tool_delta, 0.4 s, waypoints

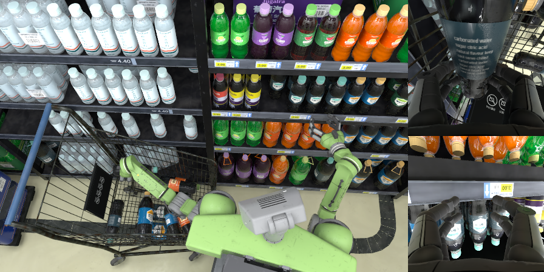R 434 1346 766, -22 25 94, -97 0 -22, 60, tips 18 -38 147, 18 38 147, -18 37 147, -18 -37 147. L -512 1725 713, -34 90 27, -1 28 -96, 52, tips 18 32 146, 18 -36 146, -18 -38 146, -18 34 146. Base. Camera 2432, -5 88 47, 100 5 0

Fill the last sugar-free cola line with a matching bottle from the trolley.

R469500492500500500499t500500500i500500500m500500500r500500500 L489491470500501500485t500466486i500551477m500552477r500451477 B500500500
